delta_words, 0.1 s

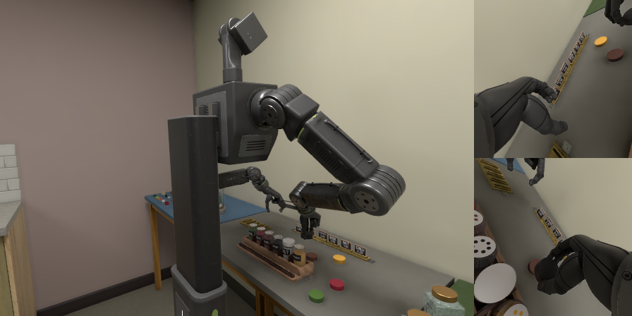R 254 403 946, 1 100 0, 51 0 86, 38, tips 13 7 104, 20 58 106, 5 58 106, -8 36 47, -19 35 43. L 165 384 1187, 0 100 0, -100 0 -7, 45, tips 13 -10 105, 20 -68 105, 6 -68 106, -9 -34 55, -18 -33 50. Base. Camera 1341, 0 11 99, 100 3 0

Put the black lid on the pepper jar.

R left 71 up 24 away 21 ccw 3 tipleft 1 close 15t502527495i498487496m500488495r500500500l500500500 L right 0 open 1t500500500i500501500r500500500l500500500 B500500500
